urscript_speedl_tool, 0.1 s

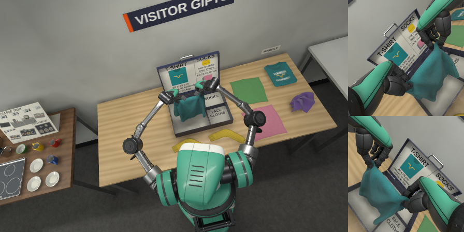R -8 1115 743, -7 100 -4, -54 0 84, 2, tips 11 36 125, 22 50 126, 5 55 126, -13 48 122, -27 49 109. L -154 1116 708, 7 100 -1, -16 0 -99, 1, tips 20 -37 125, 22 -54 127, 4 -52 124, -13 -47 122, -28 -49 109. Base. Camera 2270, -14 87 47, 99 16 0

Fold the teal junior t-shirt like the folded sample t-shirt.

speedl(in_tool([0.000, 0.000, 0.000, 0.00, 0.00, 0.00]), a=5) # right
rq_move(255) # right
set_thumb([0.000, 0.000, 0.000]) # right
set_index([0.000, 0.000, 0.000]) # right
set_middle([0.000, 0.000, 0.000]) # right
set_ring([0.000, 0.000, 0.000]) # right
set_little([0.000, 0.000, 0.000]) # right
speedl(in_tool([0.000, 0.000, 0.000, 0.00, 0.00, 0.00]), a=5) # left
rq_move(255) # left
set_thumb([0.000, 0.000, 0.000]) # left
set_index([0.000, 0.000, 0.000]) # left
set_middle([0.000, 0.000, 0.000]) # left
set_ring([0.000, 0.000, 0.000]) # left
set_little([0.000, 0.000, 0.000]) # left
set_base([0.000, 0.000, 0.00])
